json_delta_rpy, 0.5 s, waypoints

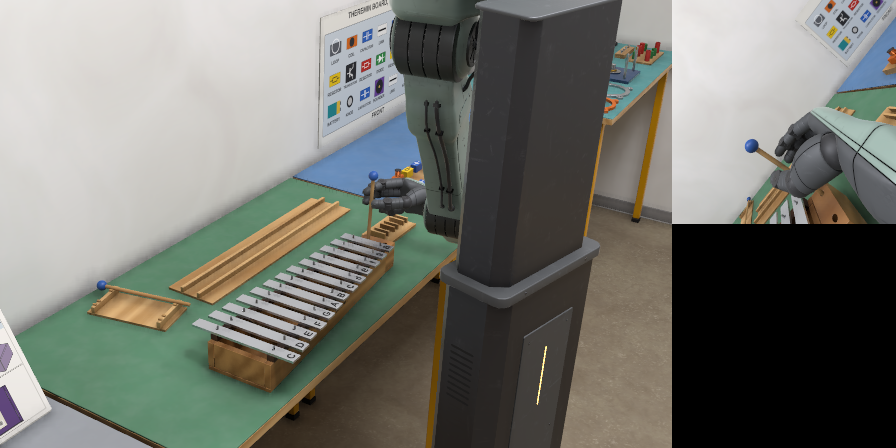R 458 -291 160, 35 94 0, 94 -35 0, 23, tips 19 35 149, 31 77 150, 8 77 150, -13 48 80. Base. Camera -778 1049 994, 64 -63 -44, -69 -72 3

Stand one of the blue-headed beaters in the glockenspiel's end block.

{"arm": {"position": {"x": -0.1, "y": 0.2, "z": 0.2}, "grip": 0.04, "thumb": {"thumb_x": 0.1, "thumb_y": 9.8, "thumb_z": 0.0}, "index": {"index_x": 0.0, "index_y": -10.1, "index_z": 0.1}, "middle": {"middle_x": 0.0, "middle_y": -10.5, "middle_z": 0.1}, "ring": {"ring_x": 0.0, "ring_y": 0.0, "ring_z": 0.1}}, "base": {"forward": 0.0, "left": 0.0, "turn_left": 0.1}}
